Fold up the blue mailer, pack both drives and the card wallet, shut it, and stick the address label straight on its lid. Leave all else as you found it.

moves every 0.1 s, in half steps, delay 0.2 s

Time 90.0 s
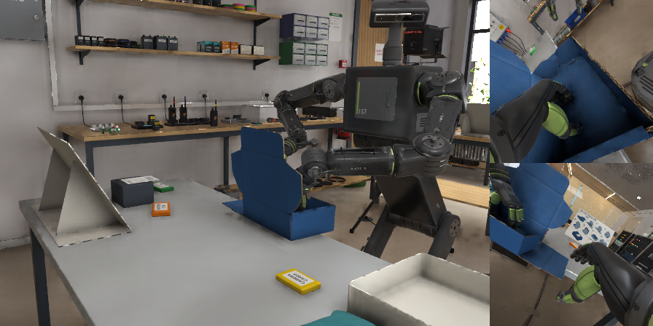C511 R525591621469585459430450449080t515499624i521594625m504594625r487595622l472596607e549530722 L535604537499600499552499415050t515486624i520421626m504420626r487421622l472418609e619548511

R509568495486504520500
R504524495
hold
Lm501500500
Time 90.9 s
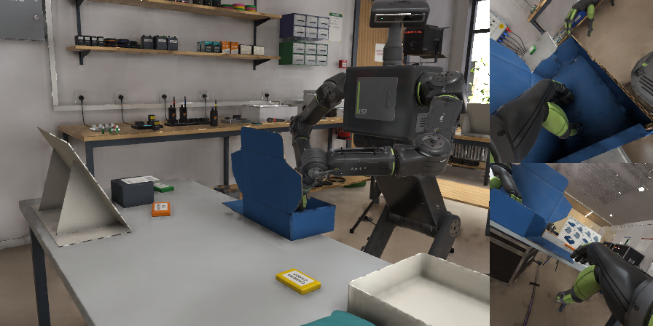C511 R527610620451571449439430462080t515499624i521594625m504594625r487595622l472596607e565554718 L535604536500600499553499415049t515486624i521419626m505425625r487421622l472418609e619548511

hold
Lm499496501
Li501502501
R502512499498500504500 Lm499496501
R500544500490498515500 Li501503501
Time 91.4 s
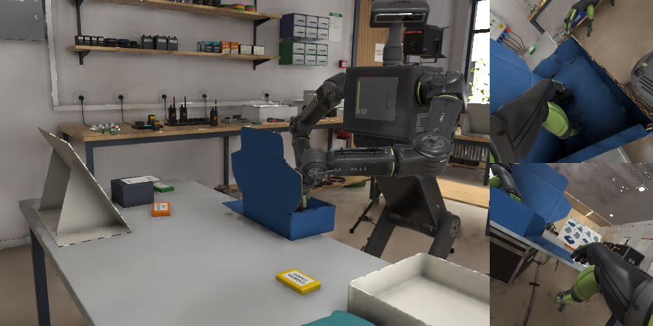C511 R526610620451571449439430462080t515499624i521594625m504594625r487595622l472596607e565554718 L535604536500600499553499415050t515486624i521419625m504422625r487421622l472418609e619548511

R498570497485498522500
R495576491485496522500
R483564482491496517500 Lm500497501
R461544472495498507500 Li501503501
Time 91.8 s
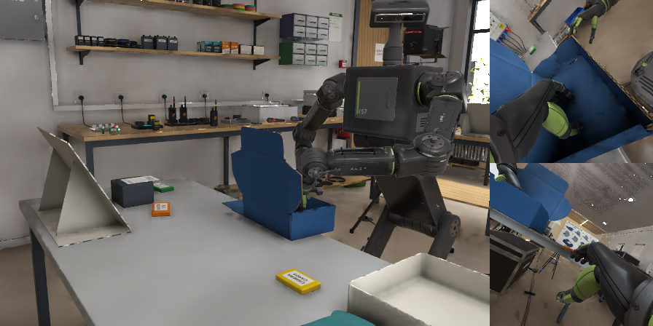C511 R526621620444560443449421467080t515499624i521594625m504594625r487595622l472596607e568561714 L535604536500600499553499415051t515486624i521420625m504421625r487421622l472418609e619548511

R453512470
R472466484503500498500
R494430497504500495500 Li501503500
R504418495503500494500
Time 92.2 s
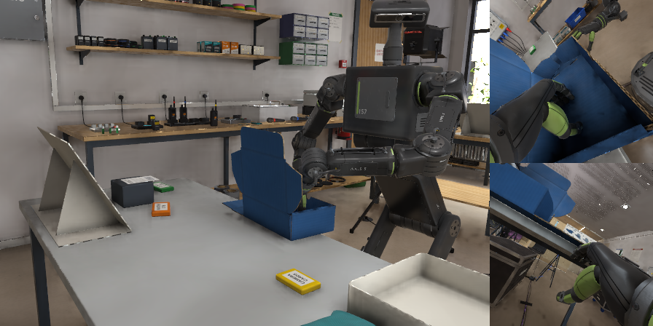C511 R518627614441554440454417469080t515499624i521594625m504594625r487595622l472596607e567570703 L535604536500600499553499415051t515486624i521420626m504420625r487421622l472418609e619548511

R506418487505500493500 Li501504500
R510418478508500491500
R513420470511498487500
R518424462513496486500
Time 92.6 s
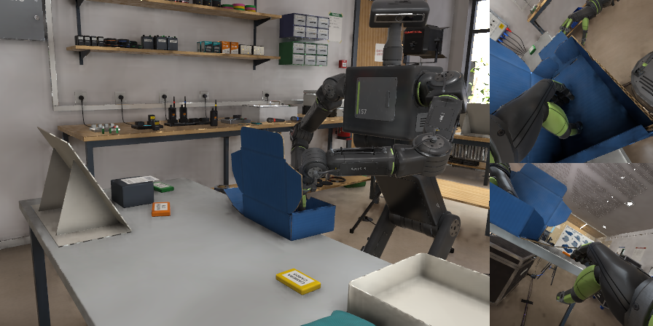C511 R519610613445560443449421466079t515499624i521593625m504594625r487595622l472596607e565562712 L535604536500600499553499415050t515486624i521420625m504421625r487421622l472418609e619548511

R521430456514492485500i501502500
R522434450518488483500e456482491
R521440449520484482500t500502500i501499500r500495500l500495502e441480481
R514458453520478486500t500516501i500491501m500496500e436476477
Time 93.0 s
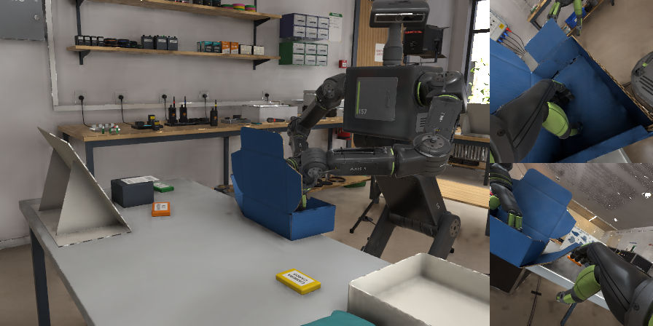C511 R523595605455572447442431456080t515499624i521594625m504594625r487595622l472596607e562557715 L535604536500600499553499415050t515486624i521420625m504421625r487421622l472418609e619548511

R509470456520470491500t501532498i499482500m500491499 Li501504500
R506474458521468493500t503546491i499475498m500486499l500499500
R506478458519468494500t503534490i500478496m500485498r500494500l500495501
R502484460518466495500t499479502i501509500m500499501l500498500 Lm501497501
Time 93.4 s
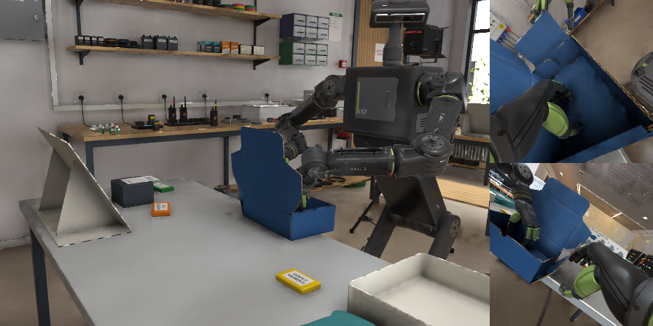C511 R526586595471583453446445437047t516522624i520581626m504588625r487590622l472591608e549551710 L535604536500600499553499415050t515486624i521420625m504421625r487421622l472418609e619548511

R500488463514464497500i502520501m500504501l500497500
R496492465512464500500i501523501l500499500
R496494465511464503500t499489500i501513500 Lm500497501
R496496465511464503500i501509500 Li501504501
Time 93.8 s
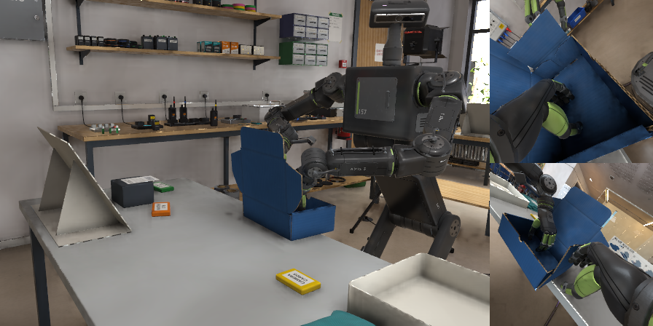C511 R526584588485590458463456418053t516515625i521583625m504583625r487585622l472587609e536544704 L535604536500600499553499415050t515486624i521420625m504421625r487421622l472418609e619548511

R496496465510462501500t500504499i501500500m500499500r500498500l500497500
R495500468507462500500t500512499i500493500m500497500 Li500504501
R496504472505466501500t501523497i500485499m500494499
R496506481505474501500t500498500i501497500m500499500 Li500504500
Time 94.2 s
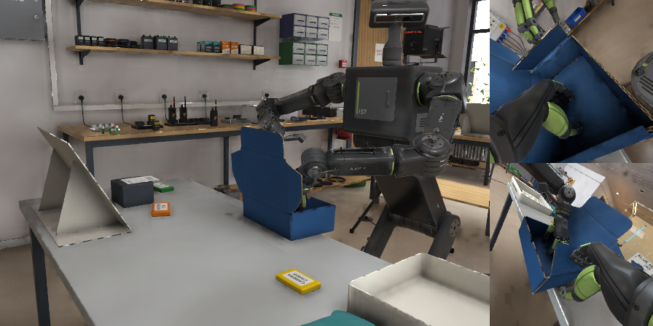C511 R525584581495593462488462408058t515512624i521587625m504584625r487584622l472585609e527535696 L535604536500600499553499415050t515486624i521421626m504420625r487421622l472418609e619548511

R498506489504480500500t500490501i501500500
R498508492504484500500i501504501e480460470
R496508489505484501500e486478471
R494510485505480501500i500504501
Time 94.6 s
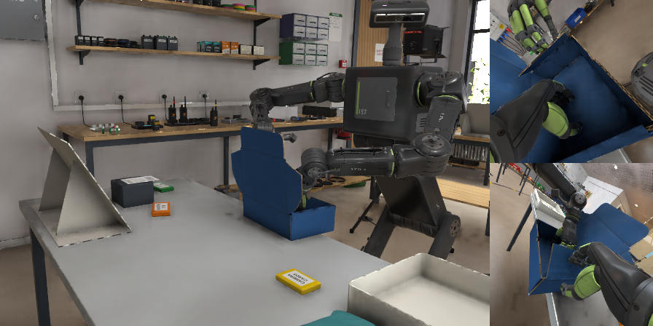C511 R524585578502593464506464407050t515515624i521579625m504581625r487583622l472584609e519523688 L535604536500600499553499415050t515486624i521421626m504420625r487421622l472418609e619548511

R494510485505474501500i500504500
R496512484504470502500t500503500i500499500m500499500r500497500l500498500 Lm500498501
R496520484504466502500t500511499i500494499m500498499
R496528481504464502500t501521497i499489499m500495499 Li500504500
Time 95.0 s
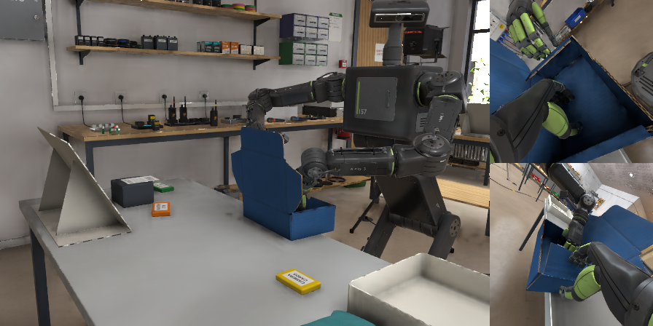C511 R522587575507595468522467408055t515512625i521582626m504582625r487583622l472584609e517524683 L535604536500600499553499415050t515486624i521421626m504420625r487421622l472418609e619548511

R496532481503462501500t500499500i500499500m500498500
R498528485503468501500m500500501
R502518492501484502500t499490501 Lm500499501
R503508498501496502500i500502500
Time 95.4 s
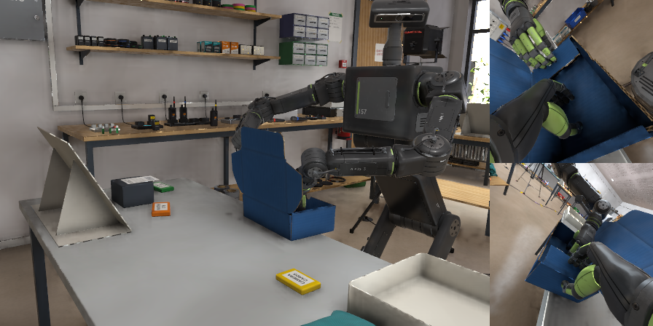C511 R521592572516595472546468417043t515520624i521577625m504578624r487580622l472582609e518533674 L535604536500600499553499415050t515486624i521421625m504420625r487421622l472418609e619548511

Rt500499500
hold
Ri500499500
Ri500499500
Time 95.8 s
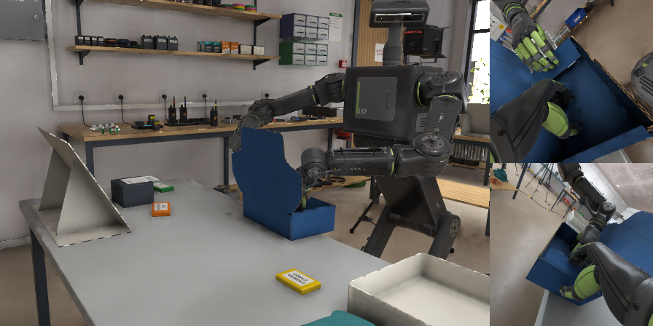C511 R522594571517595473550468419052t515513624i521580625m504580625r487580622l472582609e518535671 L535604536500600499553499415050t515486624i521421625m504421625r487421622l472418609e619548511

hold
R502500499504500502500
R503506498514500508500e489478481
R504512495524500514500r500496500l500496500
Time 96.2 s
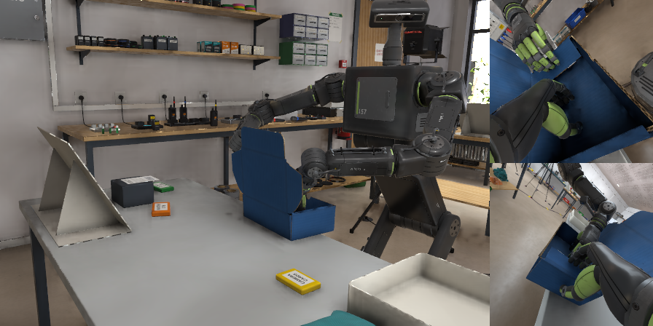C511 R522594572516595473550469419051t515514624i521580625m504580625r487580622l472582609e518535671 L535604536500600499553499415050t515486624i521421625m504421625r487421622l472418609e619548511

R506516494529500518500t501508500i500496500m500498500r500494500l500494500 Li501503500
R506518494530500520500
R506520494530500520500t500507499i500496500m500497500
R506520494529500518500t500506499i500496500m500496500r500497500l500497500e492466447
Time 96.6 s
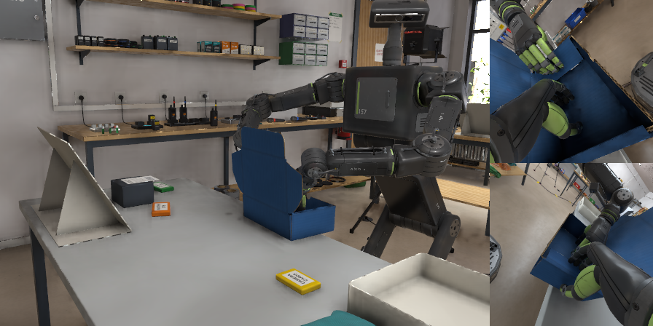C511 R522597572506599491552489415046t515517624i521578625m504579625r487576622l472577609e515529666 L535604536500600499553499415050t515486624i521421625m504421625r487421622l472418609e619548511

R506522494529500518500i500496500r500497500l500497500e496468440
R506522494528500516500t500506499i500496499m500497499r500497500l500497500
R503514498518500511500t501508499i500496500m500497500r500497500l500497500
R502504499t501510499i500496500m500497500
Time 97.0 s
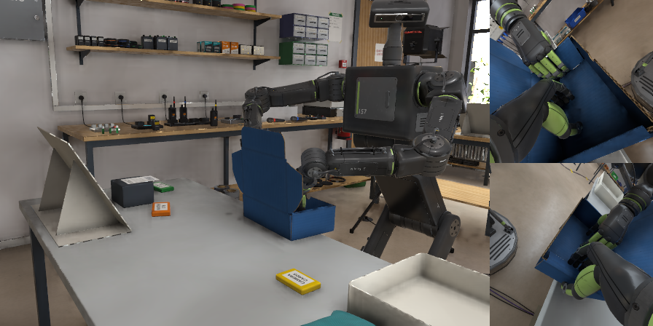C511 R522601572492599513552515416039t515520624i521574625m504575625r487572622l472574609e513522655 L535604536500600499553499415050t515486624i521421625m504421625r487421622l472418609e619548511

Rt501511498 Li500503500
R500500500t501512498i500495499m500497499r500497500l500498500
R499500503493500495500t501513497i500494499m500496499l500498500
R499498503486500492500t501513497
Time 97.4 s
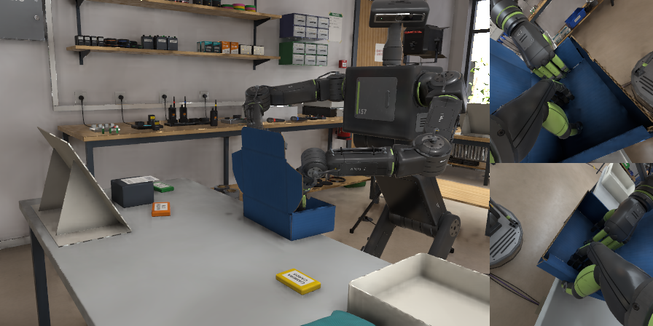C511 R521602572489598518551521417034t515523624i521571625m504573625r487570622l472571609e513520650 L535604536500600499553499415050t515486624i521421625m504421625r487421622l472418609e619548511

R499498503482500489500t501514497i500494499m500497500r500498499l500498500
R499498503482498489500t501514497i500493499m500497500r500498499 Lm500498501
R498500504482498489500t501515497i499493499m500497500r500498500l501498500
R499500503482500489500t501515496i499492498m500497499r500498500l501498500
